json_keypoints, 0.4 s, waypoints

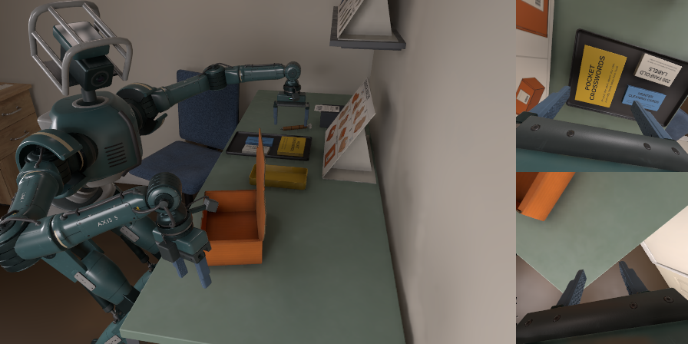R 512 -378 912, 18 3 -98, 93 -33 16, 60. L 527 536 897, 0 -1 -100, -99 -14 0, 110. Base. Camera 809 -915 1506, -24 83 -50, 96 28 0
{"right": {"points": [491.3, -381.7, 1029.9, 475.1, -364.6, 905.6, 549.7, -391.2, 918.1]}, "left": {"points": [527.0, 537.3, 1016.6, 463.1, 527.2, 896.4, 591.9, 544.8, 896.7]}, "base": [0.0, 0.0, 0.000]}

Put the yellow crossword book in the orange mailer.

{"right": {"points": [490.6, -381.5, 1030.3, 474.5, -364.4, 906.0, 549.0, -391.0, 918.5]}, "left": {"points": [525.9, 537.9, 1016.9, 462.1, 527.7, 896.7, 590.9, 545.5, 897.1]}, "base": [3.3, 0.9, -0.019]}
